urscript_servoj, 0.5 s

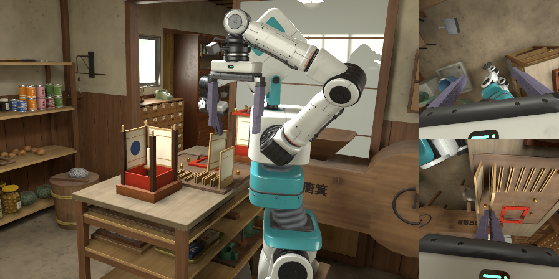R joints 152 44 -130 122 125 -106 -6, 297 -313 264, -16 -44 -89, 91 -42 4, 5. L joints 37 143 -1 104 -33 115 -112, 180 400 431, 0 0 -100, 87 -50 0, 128. Torso joints 395. Base. Camera 111 1350 604, 13 -97 -22, -99 -14 3
servoj([2.6546, 0.7669, -2.2723, 2.1321, 2.1736, -1.8471, -0.1087]) # right
rq_move(245) # right
servoj([0.6532, 2.4947, -0.0229, 1.8209, -0.5695, 2.0049, -1.9481]) # left
rq_move(0) # left
set_torso([0.395])
set_base([0.000, 0.000, 0.0000])

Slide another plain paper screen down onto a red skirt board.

servoj([2.7500, 0.7703, -2.1434, 1.9433, 2.3239, -1.9519, 0.3285]) # right
servoj([0.6521, 2.4950, -0.0220, 1.8187, -0.5693, 2.0058, -1.9488]) # left
set_base([0.000, 0.000, -0.0003])
